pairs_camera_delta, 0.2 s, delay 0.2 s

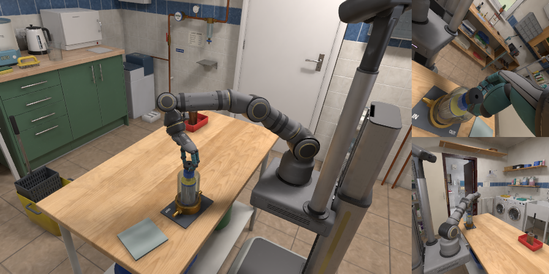R -57 93 898, -5 86 50, 68 40 -61, 30, tips 13 17 104, 18 60 105, 3 59 105. Base. Camera 1558, 6 -86 -50

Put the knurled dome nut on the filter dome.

position x=+0 y=+7 z=+4 grip=-15 thumb thumb_x=+2 thumb_y=+20 thumb_z=-5 index index_x=-1 index_y=-15 index_z=-4 middle middle_x=+0 middle_y=-4 middle_z=-1 | base forward=+0 left=+0 turn_left=+0.0
